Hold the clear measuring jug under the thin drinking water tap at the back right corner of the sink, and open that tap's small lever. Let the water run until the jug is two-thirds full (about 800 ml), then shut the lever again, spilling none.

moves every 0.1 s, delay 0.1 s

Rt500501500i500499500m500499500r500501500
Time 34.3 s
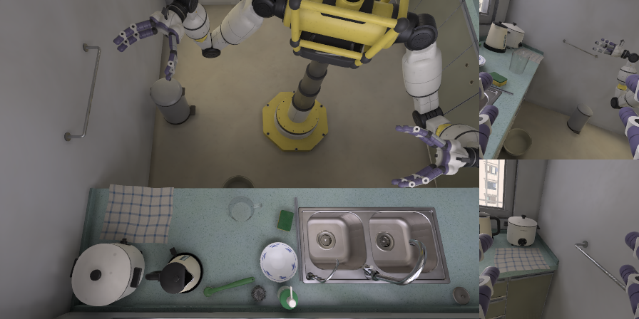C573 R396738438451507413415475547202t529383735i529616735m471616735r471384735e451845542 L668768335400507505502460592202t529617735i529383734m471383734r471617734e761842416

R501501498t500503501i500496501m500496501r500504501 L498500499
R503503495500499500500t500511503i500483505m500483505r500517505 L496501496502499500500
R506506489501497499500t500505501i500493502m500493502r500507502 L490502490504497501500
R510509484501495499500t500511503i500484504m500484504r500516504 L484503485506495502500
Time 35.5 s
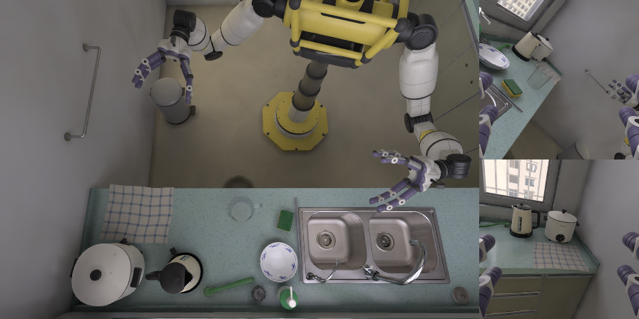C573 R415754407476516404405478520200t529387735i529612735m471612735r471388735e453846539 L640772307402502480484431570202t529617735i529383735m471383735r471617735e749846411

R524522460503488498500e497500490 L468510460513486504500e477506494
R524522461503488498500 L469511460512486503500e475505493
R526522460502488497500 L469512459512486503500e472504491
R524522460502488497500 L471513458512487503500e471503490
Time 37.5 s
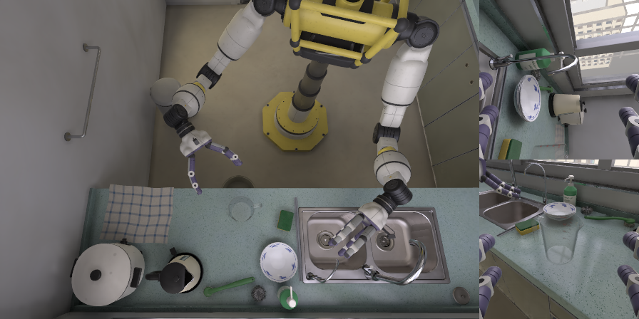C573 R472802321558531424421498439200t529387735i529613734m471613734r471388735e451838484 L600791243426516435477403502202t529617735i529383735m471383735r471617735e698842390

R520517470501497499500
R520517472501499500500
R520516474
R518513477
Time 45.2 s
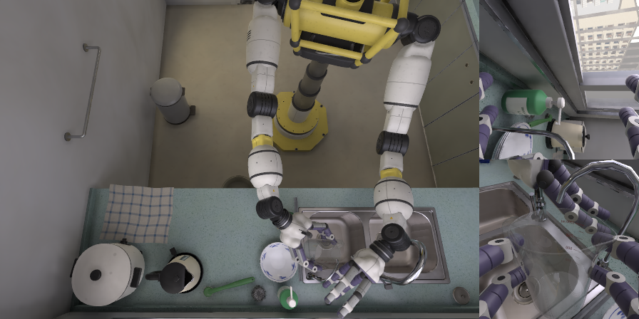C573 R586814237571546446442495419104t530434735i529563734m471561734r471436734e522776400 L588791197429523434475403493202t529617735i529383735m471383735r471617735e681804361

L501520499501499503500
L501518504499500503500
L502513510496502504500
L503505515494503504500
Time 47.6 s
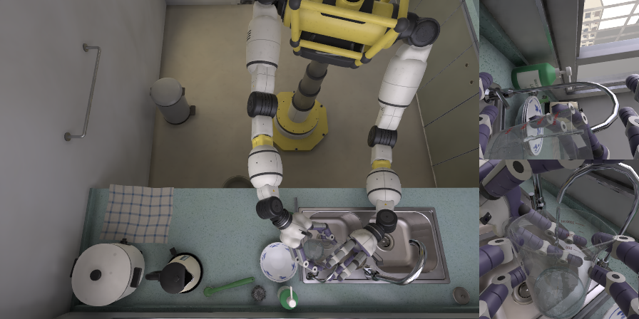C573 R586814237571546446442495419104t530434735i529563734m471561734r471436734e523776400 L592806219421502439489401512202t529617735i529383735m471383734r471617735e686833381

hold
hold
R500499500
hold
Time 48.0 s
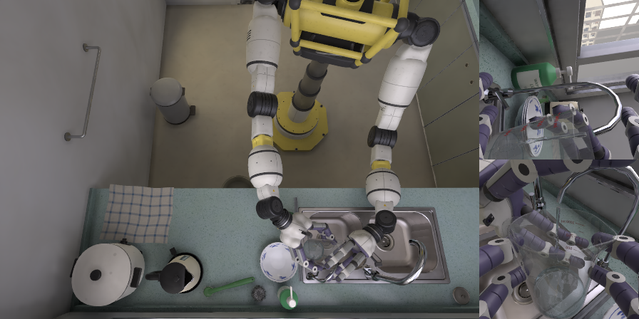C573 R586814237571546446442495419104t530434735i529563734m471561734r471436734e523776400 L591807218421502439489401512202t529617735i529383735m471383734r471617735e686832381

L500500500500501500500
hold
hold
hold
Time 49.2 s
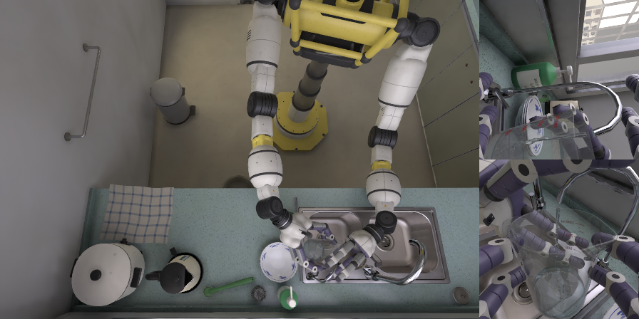C573 R586814237571546446442495419104t530434735i529563734m471561734r471436734e523776400 L591807218420502440489401512202t529617735i529383735m471383734r471617735e686832380

hold
hold
hold
hold
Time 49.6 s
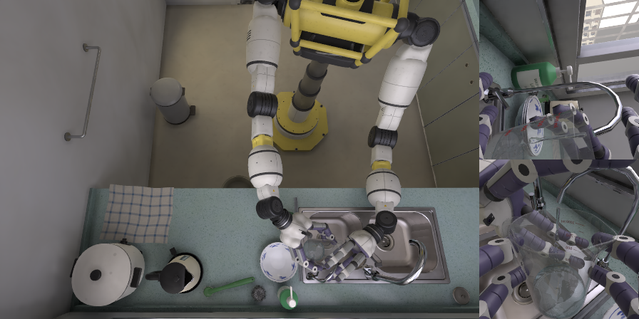C573 R586814237571546446442495419104t530434735i529563734m471561734r471436734e523776400 L591807218420502440489401512202t529617735i529383735m471383734r471617735e686832380

hold
hold
hold
hold
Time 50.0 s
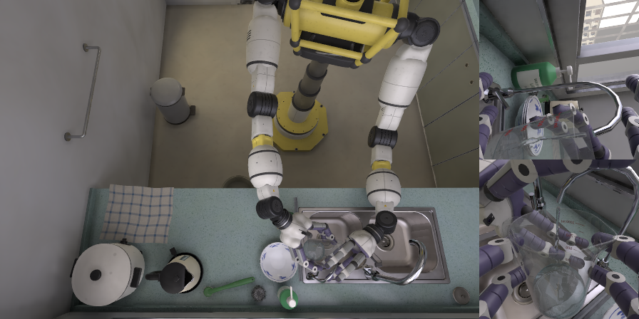C573 R586814237571546446442495419104t530434735i529563734m471561734r471436734e523776400 L591807218420502440489401512202t529617735i529383735m471383734r471617735e686832380

hold
hold
hold
hold
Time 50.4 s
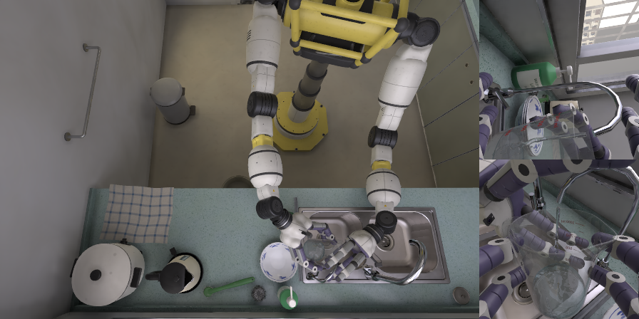C573 R586814237571546446442495419104t530434735i529563734m471561734r471436734e523776400 L591807218420502440489401512202t529617735i529383735m471383734r471617735e686832380

hold
hold
hold
hold
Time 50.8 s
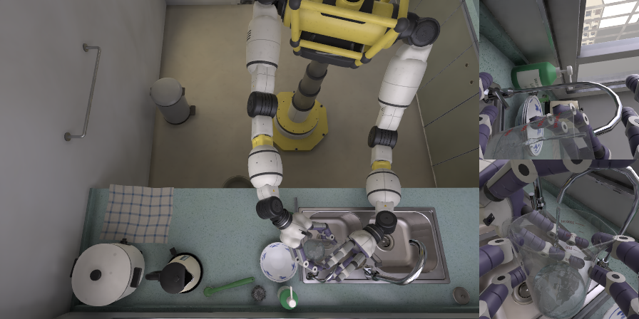C573 R586814237571546446442495419104t530434735i529563734m471561734r471436734e523776400 L591807218420502440489401512202t529617735i529383735m471383734r471617735e686832380

hold
hold
hold
hold
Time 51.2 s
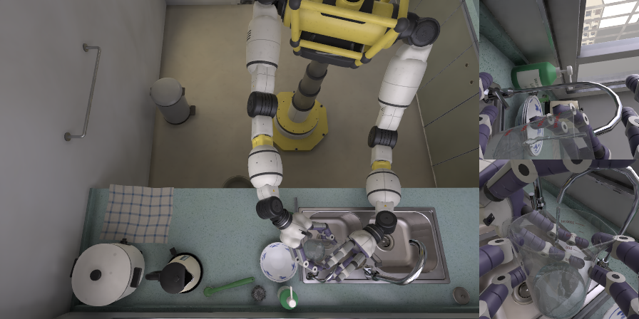C573 R586814237571546446442495419104t530434735i529563734m471561734r471436734e523776400 L591807218420502440489401512202t529617735i529383735m471383734r471617735e686832380

hold
hold
hold
hold
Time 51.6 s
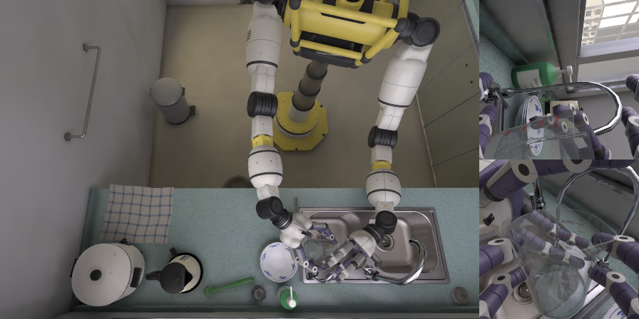C573 R586814237571546446442495419104t530434735i529563734m471561734r471436734e523776400 L591807218420502440489401512202t529617735i529383735m471383734r471617735e686832380

hold
hold
hold
hold
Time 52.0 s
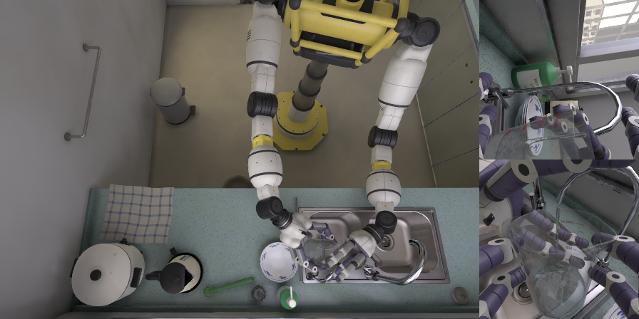C573 R586814237571546446442495419104t530434735i529563734m471561734r471436734e523776400 L591807218420502440489401512202t529617735i529383735m471383734r471617735e686832380

hold
hold
hold
hold
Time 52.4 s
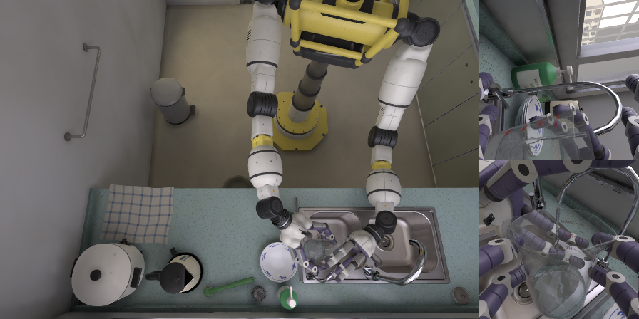C573 R586814237571546446442495419104t530434735i529563734m471561734r471436734e523776400 L591807218420502440489401512202t529617735i529383735m471383734r471617735e686832380

hold
hold
hold
hold
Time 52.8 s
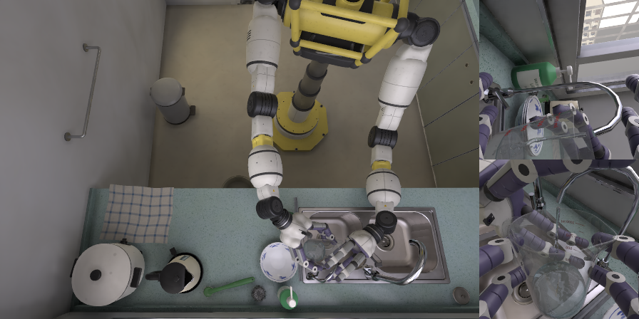C573 R586814237571546446442495419104t530434735i529563734m471561734r471436734e523776400 L591807218420502440489401512202t529617735i529383735m471383734r471617735e686832380

hold
hold
hold
hold
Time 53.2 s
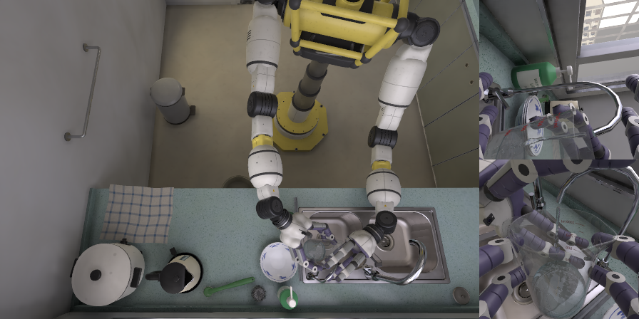C573 R586814237571546446442495419104t530434735i529563734m471561734r471436734e523776400 L591807218420502440489401512202t529617735i529383735m471383734r471617735e686832380

hold
hold
hold
hold
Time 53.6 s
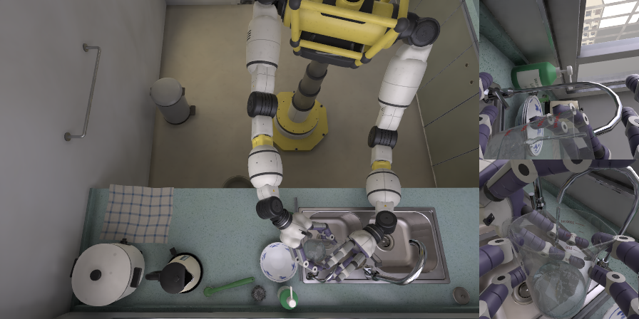C573 R586814237571546446442495419104t530434735i529563734m471561734r471436734e523776400 L591807218420502440489401512202t529617735i529383735m471383734r471617735e686832380

hold
hold
hold
hold
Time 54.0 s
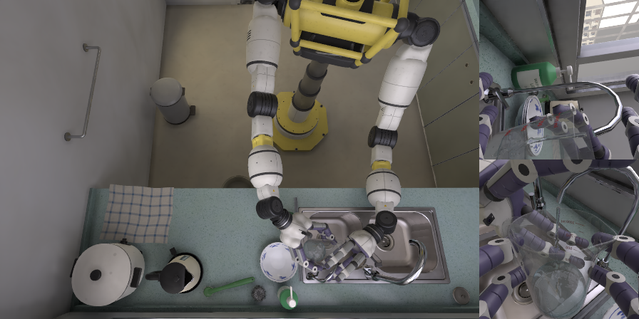C573 R586814237571546446442495419104t530434735i529563734m471561734r471436734e523776400 L591807218420502440489401512202t529617735i529383735m471383734r471617735e686832380

hold
hold
hold
hold
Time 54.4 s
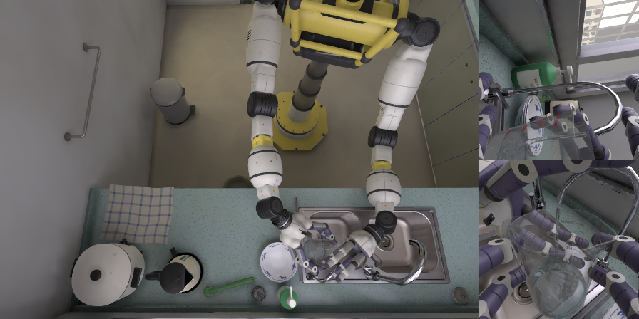C573 R586814237571546446442495419104t530434735i529563734m471561734r471436734e523776400 L591807218420502440489401512202t529617735i529383735m471383734r471617735e686832380

hold
hold
hold
hold
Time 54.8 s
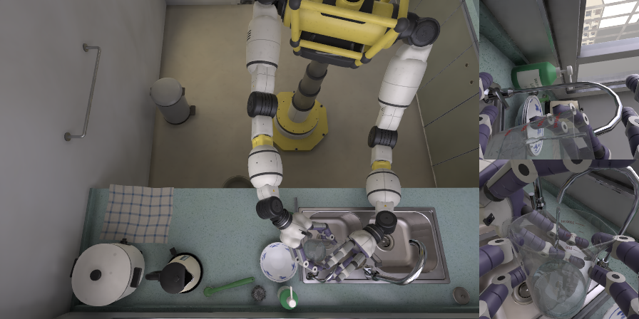C573 R586814237571546446442495419104t530434735i529563734m471561734r471436734e523776400 L591807218420502440489401512202t529617735i529383735m471383734r471617735e686832380

hold
hold
hold
hold
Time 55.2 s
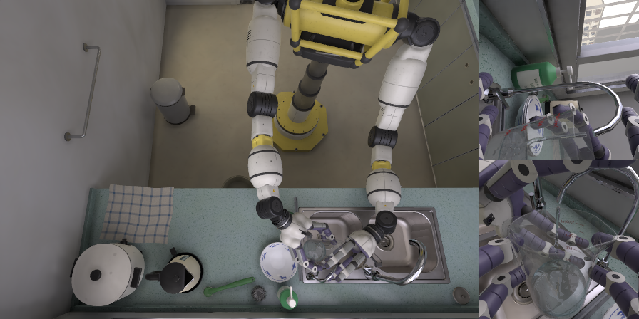C573 R586814237571546446442495419104t530434735i529563734m471561734r471436734e523776400 L591807218420502440489401512202t529617735i529383735m471383734r471617735e686832380

hold
hold
hold
hold
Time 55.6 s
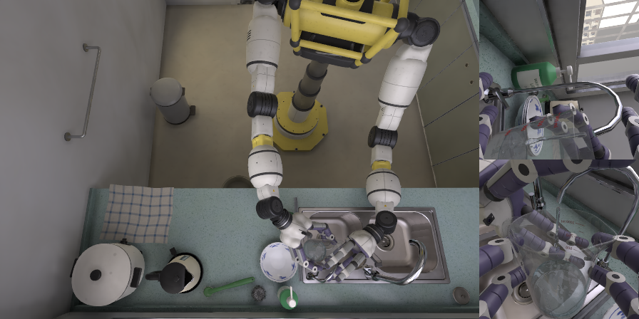C573 R586814237571546446442495419104t530434735i529563734m471561734r471436734e523776400 L591807218420502440489401512202t529617735i529383735m471383734r471617735e686832380

hold
hold
hold
hold
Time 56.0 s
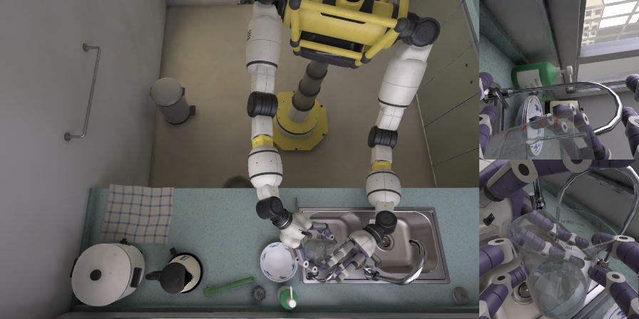C573 R586814237571546446442495419104t530434735i529563734m471561734r471436734e523776400 L591807218420502440489401512202t529617735i529383735m471383734r471617735e686832380

hold
hold
hold
hold
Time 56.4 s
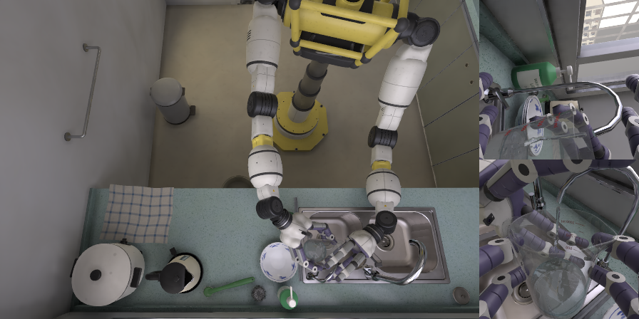C573 R586814237571546446442495419104t530434735i529563734m471561734r471436734e523776400 L591807218420502440489401512202t529617735i529383735m471383734r471617735e686832380

hold
hold
Rt500523496i500463493
hold
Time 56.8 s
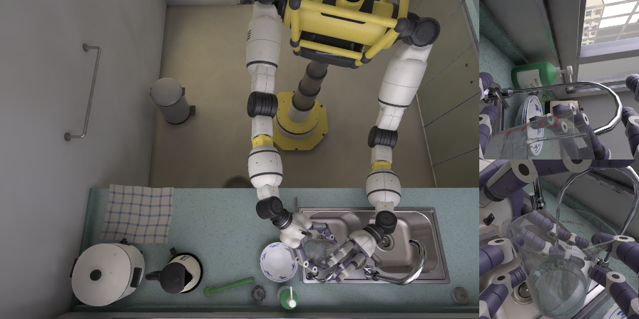C573 R586814237571546446442495419104t530434735i529563734m471561734r471436734e523776400 L591807218420502440489401512202t529617735i529383735m471383734r471617735e686832380

hold
hold
hold
hold
